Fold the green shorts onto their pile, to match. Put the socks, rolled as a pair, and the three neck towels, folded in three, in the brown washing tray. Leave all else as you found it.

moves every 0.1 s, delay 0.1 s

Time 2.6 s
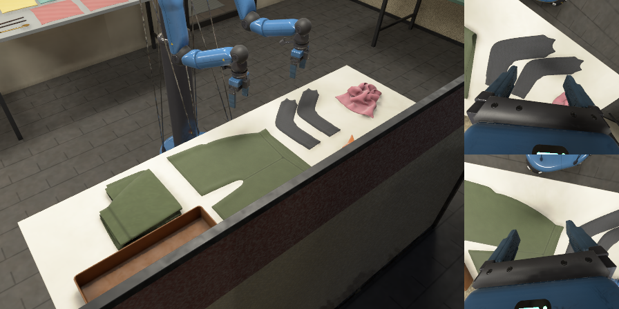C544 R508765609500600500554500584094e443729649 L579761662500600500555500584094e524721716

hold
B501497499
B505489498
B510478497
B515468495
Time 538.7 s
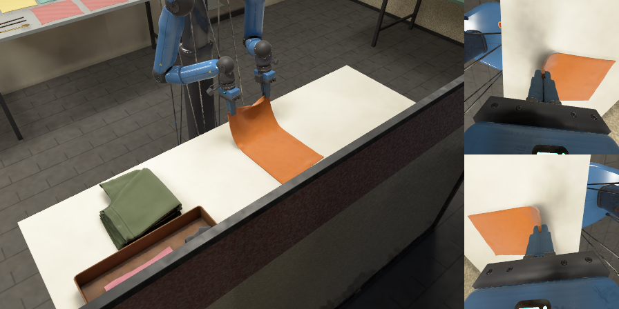C544 R501776598511598487438517577003e422743633 L541776631511598486562483423006e527746714

R513504483503500503500 L513504484504500502500
R515505482504500503500 L514505482503500502500
R516506481504500503500 L515506481503500503500
R516508479504500503500 L516509481504500503500
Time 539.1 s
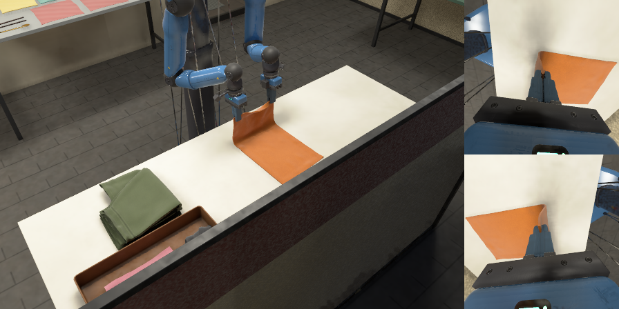C544 R507778590507599492438511577003e435746631 L547778624507599491562489423006e527748703

R516510479504500503500 L517511481504500502500
R517513479503500503500 L516512481503500502500
R517514479503500503500 L515514481503500503500
R516515480504500503500 L515516481504500503500
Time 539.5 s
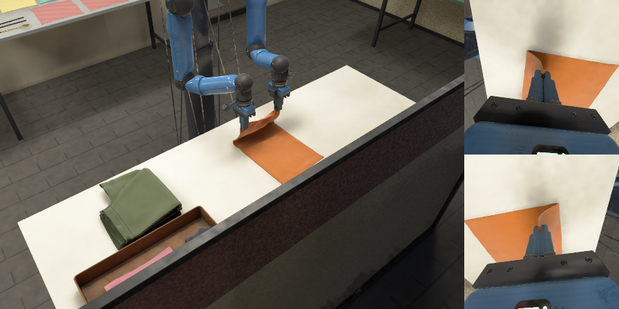C544 R514783581502600498437503578003e448748625 L554783615503600497563496422006e530748691

R516517480504500503500 L515516482504500503500
R515518481504500503500 L515517483504500503500
R514518482504500503500 L514519484504500503500
R513519484504500503500 L512519485504499503500
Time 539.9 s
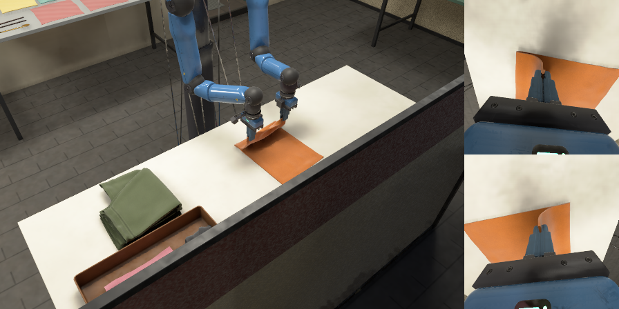C544 R521791572497600504437495578003e458747617 L561791607498600504563504422006e535746680

R511519486504500503500 L511519487503500503500
R509519489503500503500 L509519490503500503500
R507519491503500503500 L507518492503500503500
R505518493503500503500 L506517493503500502500
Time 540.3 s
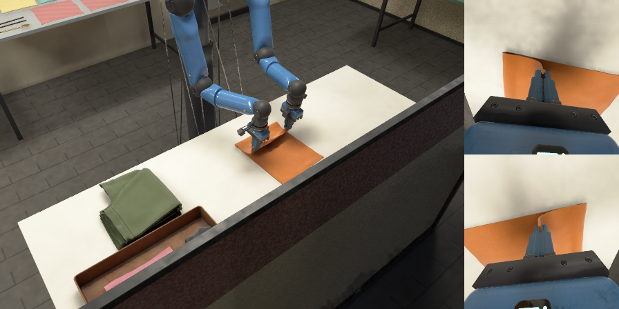C544 R526800566492599510438488577003e467745610 L565800602493599510563512423006e539743671

R505516494503500502500 L505517494502500502500
R504514495502500501500 L504515495502500502500
R502512496501500501500 L503512497
R501507498501500501500 L501507499
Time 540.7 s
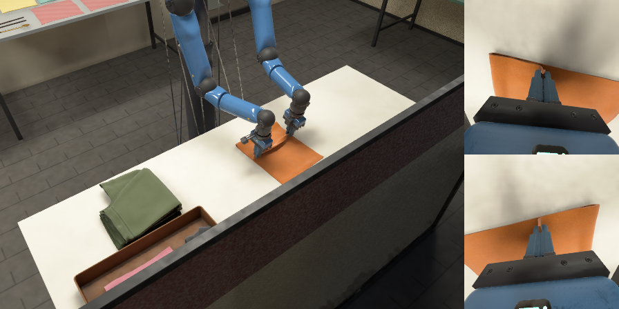C544 R528807563490599514438483577003e471743606 L568807599489599513562517423006e542741665

L500502500500500500500
hold
hold
R501501498499500500514 L502500499500500500507
